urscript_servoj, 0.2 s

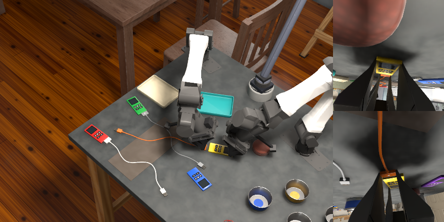R joints 44 48 62 67 56 -84, 362 76 15, -36 44 -82, -77 -63 -1, 25. L joints 26 -17 149 14 75 -21, 288 157 14, 37 -47 -80, 78 62 1, 39. Camera 1100 819 1392, -40 -52 -75, -81 59 2
servoj([0.7698, 0.8420, 1.0750, 1.1614, 0.9690, -1.4692]) # right
rq_move(171) # right
servoj([0.4547, -0.2951, 2.6015, 0.2407, 1.3127, -0.3696]) # left
rq_move(123) # left

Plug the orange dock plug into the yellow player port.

servoj([0.7766, 0.8418, 1.0728, 1.1596, 0.9735, -1.4593]) # right
rq_move(205) # right
rq_move(157) # left
